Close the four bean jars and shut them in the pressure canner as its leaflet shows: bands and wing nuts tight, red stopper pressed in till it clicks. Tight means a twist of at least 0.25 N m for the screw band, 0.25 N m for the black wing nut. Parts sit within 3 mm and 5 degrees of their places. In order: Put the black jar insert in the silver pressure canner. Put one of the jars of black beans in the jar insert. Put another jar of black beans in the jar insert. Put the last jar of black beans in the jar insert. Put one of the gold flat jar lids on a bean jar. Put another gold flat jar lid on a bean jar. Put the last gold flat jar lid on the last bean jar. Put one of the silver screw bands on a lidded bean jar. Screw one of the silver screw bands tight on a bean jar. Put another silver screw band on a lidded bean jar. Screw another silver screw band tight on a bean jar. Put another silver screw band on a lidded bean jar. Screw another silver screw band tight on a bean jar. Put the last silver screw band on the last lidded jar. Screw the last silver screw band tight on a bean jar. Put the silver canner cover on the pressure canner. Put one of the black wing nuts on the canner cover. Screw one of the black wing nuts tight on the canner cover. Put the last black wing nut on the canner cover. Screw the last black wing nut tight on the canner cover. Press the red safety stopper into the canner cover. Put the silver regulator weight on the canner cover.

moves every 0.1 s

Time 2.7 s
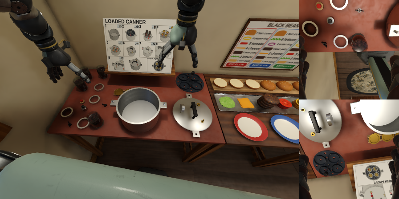C554 R530570356500600500401500515126t500425645i523574647m500574647r477574647e574494295 L412586349500600500599500484126t500576645i523426647m500426647r477426647e388487280

R501499498 L501499499
R495506492500494500500t500503500i500496500m500496500r500496500e499497498
R485517482500484500500t500507500i500493500m500493500r500493500e499494495
R476527472500475500500t500510500i500490500m500490500r500490500e500498498
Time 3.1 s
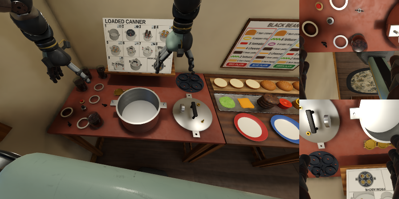C554 R525575351500600500400500499122t500429645i523568647m500568647r477568647e574493294 L412586349500600500599500484126t500576645i523426647m500426647r477426647e388487280

R470532465500468500500t500511500i500490500m500490500r500490500e500504503
R468535463500466500500t500509499i500490499m500490499r500490499e496508507
R467536463500466501500t500507500i500489500m500489500r500489500e491509509
R467536464500466501500t500506500i500489500m500489500r500489500
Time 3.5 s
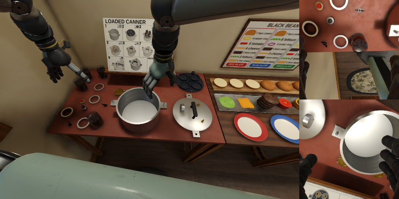C554 R510591335500600500414500450099t500439645i523555647m500555647r477555647e572495296 L412586349500600500599500484126t500576645i523426647m500426647r477426647e388487280

R467535464500466501500t500506500i500495500m500495500r500495500
R467535463500466500500t500507500i500496500m500496500r500496500 L501499498
R467535463500466500500t500508500i500497500m500497500r500497500
R467536463500465501500t500499500i500498500m500498500r500498500
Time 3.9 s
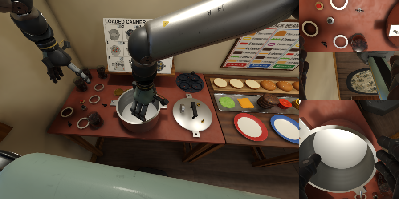C554 R495607319501600500451500413086t500446646i523550647m500550647r477550647e562500301 L412586349500600500599500484126t500576645i523426647m500426647r477426647e389487280

R467536464500466501500t500508500i500493500m500493500r500493500e464512506
R471531468500470500500t500500499i500498500m500498500r500498500
R478523474500477500500t500504499
R487515483500485501500t500506500i500498500m500498500r500498500
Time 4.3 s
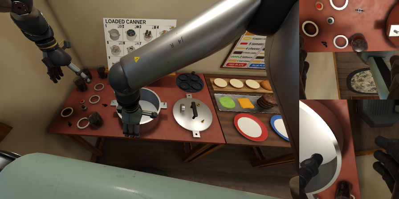C554 R483620307501600500490500400081t500449645i523547647m500547647r477547647e547505302 L412586349501600500599500484126t500576645i523426647m500426647r477426647e389487280

R496506493t500502500i500501500m500501500r500501500
hold
R501499499
hold
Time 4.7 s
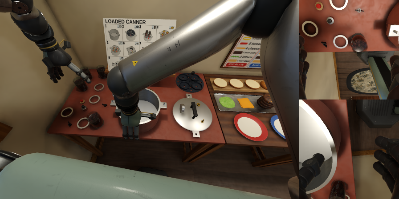C554 R482620306500600500493500400079t500451645i523547647m500547647r477547647e545506303 L412586349500600500599500484126t500576645i523426647m500426647r477426647e389487280

hold
hold
R501498498
hold
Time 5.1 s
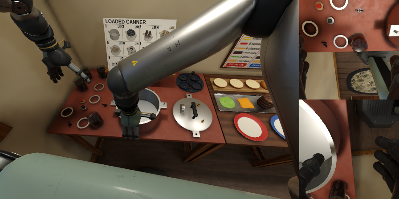C554 R482620306500600500493500400079t500451645i523547647m500547647r477547647e545506303 L412586349500600500599500484126t500576645i523426647m500426647r477426647e389487280

hold
hold
R501502499
R500513501
R500524503
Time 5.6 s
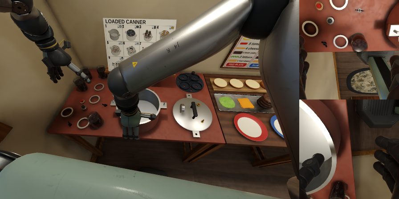C554 R482623307500600500493500400079t500451645i523547647m500547647r477547647e545507304 L412586349500600500599500484126t500576645i523426647m500426647r477426647e389487280

R500523498
R500517492500499500500
R500508487
R500501487
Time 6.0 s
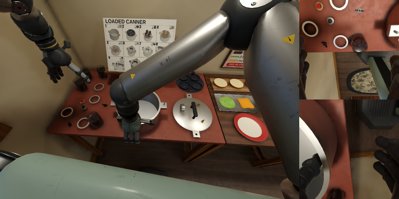C554 R482631304500600500494500400080t500450645i523547647m500547647r477547647e542513305 L412586349500600500599500484126t500576645i523426647m500426647r477426647e389487280

R500499487
R500499485
R500499483t500507500e496498498
R500499483t500511501
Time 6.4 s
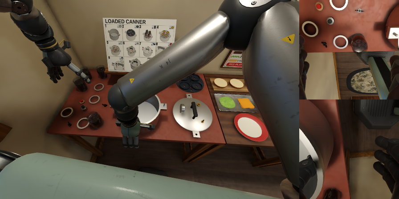C554 R482630299500600500493500400087t500443644i523547647m500547647r477547647e541512304 L412586349500600500599500484126t500576645i523426647m500426647r477426647e389487280

R500499483t500512500
R500499484t500512500
R500499489t500513500
Rt500512500
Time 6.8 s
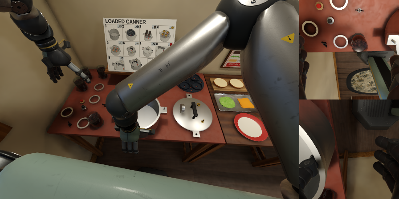C554 R481630295500600500493500400083t500447644i523547647m500547647r477547647e540512304 L412586349500600500599500484126t500576645i523426647m500426647r477426647e389487280

Rt500511500
R500499498t500511500
R501499502
R501499505t500510500
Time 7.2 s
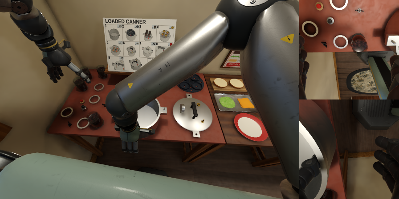C554 R481631295500600500493500400080t500450645i523547647m500547647r477547647e540512304 L412586349500600500599500484126t500576645i523426647m500426647r477426647e389487280

R501499504
hold
Rt500503501
Rt500501501
